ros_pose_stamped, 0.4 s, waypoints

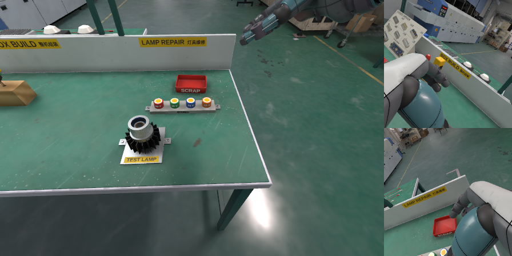R 649 -180 291, 23 78 -58, 91 -38 -15, 63, tips 22 0 153, 21 111 154, 8 54 93. L 585 435 293, 68 -47 -56, -59 -80 -5, 95, tips 22 0 153, 30 -115 155, 6 -116 154. Camera 257 -8 422, 66 -7 -75, -10 -99 0
right_pose: {position: {x: 0.6487, y: -0.1800, z: 0.2915}, orientation: {x: -0.758, y: -0.466, z: -0.338, w: 0.306}}
right_gripper: {position: 0.0625}
right_thumb: {thumb_x: 0.0216, thumb_y: -0.0001, thumb_z: 0.1531}
right_index: {index_x: 0.0214, index_y: 0.1114, index_z: 0.1545}
right_middle: {middle_x: 0.0083, middle_y: 0.0542, middle_z: 0.0931}
left_pose: {position: {x: 0.5848, y: 0.4349, z: 0.2931}, orientation: {x: 0.835, y: -0.287, z: 0.453, w: 0.127}}
left_gripper: {position: 0.0952}
left_thumb: {thumb_x: 0.0216, thumb_y: -0.0001, thumb_z: 0.1532}
left_index: {index_x: 0.0298, index_y: -0.1154, index_z: 0.1549}
left_middle: {middle_x: 0.0059, middle_y: -0.1161, middle_z: 0.1544}

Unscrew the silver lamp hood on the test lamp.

right_pose: {position: {x: 0.6424, y: -0.1748, z: 0.2792}, orientation: {x: -0.746, y: -0.498, z: -0.325, w: 0.300}}
right_gripper: {position: 0.0380}
right_thumb: {thumb_x: 0.0216, thumb_y: 0.0174, thumb_z: 0.1532}
right_index: {index_x: 0.0214, index_y: 0.0940, index_z: 0.1545}
right_middle: {middle_x: 0.0084, middle_y: 0.0547, middle_z: 0.0930}
left_pose: {position: {x: 0.5927, y: 0.4226, z: 0.3019}, orientation: {x: 0.695, y: -0.526, z: 0.481, w: 0.095}}
left_gripper: {position: 0.0764}
left_thumb: {thumb_x: 0.0216, thumb_y: -0.0104, thumb_z: 0.1532}
left_index: {index_x: 0.0298, index_y: -0.1056, index_z: 0.1549}
left_middle: {middle_x: 0.0059, middle_y: -0.1058, middle_z: 0.1544}
